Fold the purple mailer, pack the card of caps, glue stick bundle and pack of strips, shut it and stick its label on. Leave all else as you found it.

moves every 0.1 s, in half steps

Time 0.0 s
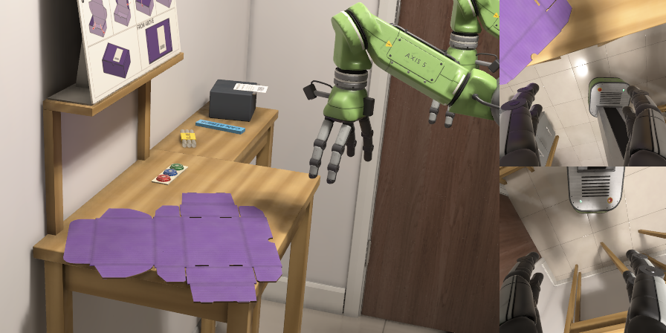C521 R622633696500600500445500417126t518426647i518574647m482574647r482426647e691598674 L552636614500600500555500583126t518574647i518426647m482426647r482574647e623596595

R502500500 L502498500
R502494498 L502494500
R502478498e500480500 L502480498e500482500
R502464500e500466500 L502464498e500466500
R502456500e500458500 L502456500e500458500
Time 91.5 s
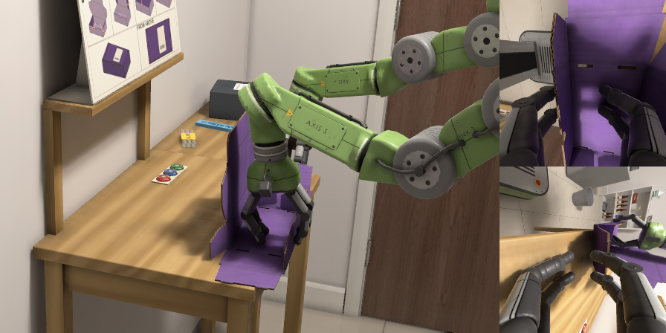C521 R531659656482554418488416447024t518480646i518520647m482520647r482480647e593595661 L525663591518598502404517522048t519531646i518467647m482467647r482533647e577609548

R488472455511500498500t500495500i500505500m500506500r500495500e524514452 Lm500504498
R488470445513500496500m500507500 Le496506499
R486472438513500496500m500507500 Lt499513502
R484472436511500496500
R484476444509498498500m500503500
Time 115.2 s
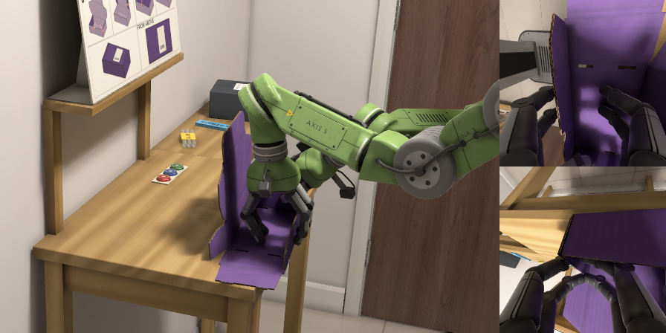C521 R525655627441566547457524413003t518485646i518504641m482506643r482497641e632610627 L525663591518598502404517522049t519532646i518467647m482467647r482533647e577609549

R500540502 L505524495t499509502i500504500
R502546502 Lm500501500
R501546504 L503526496m500499500
Li500502499m500499500
Lt500507502
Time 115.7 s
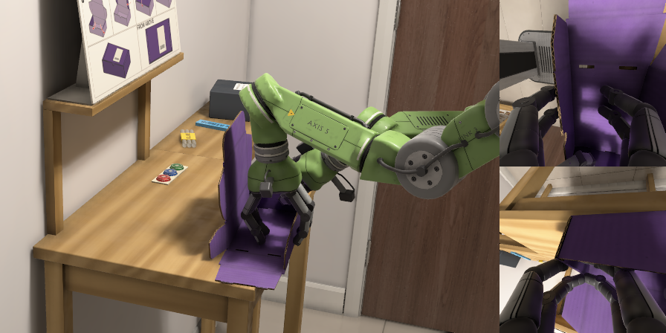C521 R524656626440565547457524413003t517484646i518503640m482506643r482497641e632611626 L525663591518598502404517522049t518533646i518468646m482467647r482533647e577609549

Li500501499
hold
hold
R501530504t501516493i500487493m500483491r500514493 L503528496
R503516507t500502500i500498500m500498500r500502500 Lt500507503
R501504506t500499500i500501500m500501500r500499500 L505530497i500502500
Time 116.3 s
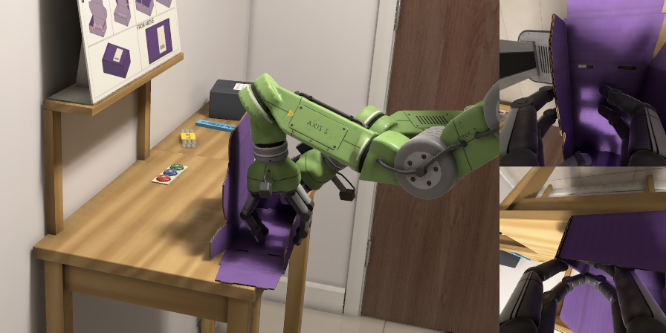C521 R525656627441566547457524413004t517483647i518503640m482508644r482497641e632611626 L524663591517598502404516522049t518531646i518466646m482466647r482533647e577609549

R501492506497500493500t500498500i500501500r500498500 L507530495m500501500
R497476507492498478500i500502500m500500499r500497501
R493464507483496460500t500497499i500501499m500501499r500497500 Lt500511503i500505500m500503500
R491462506477494451500t500499500r500498500 Lt500511503i500506500
R491466506473494450500 Lt500511503m500503500
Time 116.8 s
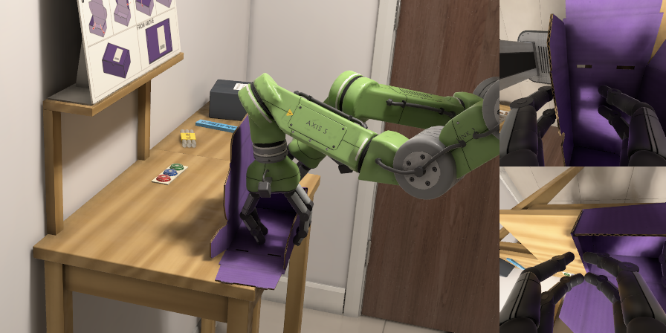C521 R525650628458583538466524409012t517480646i518508641m482510643r482494641e624607624 L524663591517598502404516522049t518530646i518465647m482465647r482533647e577609549

R493472507471494452500i500502501m500504501r500496502 Lt500511503m500503500
R496478509466492455500t501500500i500507504m500507502r500492503 Lt500512503i500506500m500504500
R498484520461492462500i500510505m500507503r500490504 Li500506499m500504499
R500488531455492469500t501503500i500507505m500502503r500495504
R502492543449494480500t500505500i500501503m500498502r500499503 L509532496t500513502i500507499m500504499
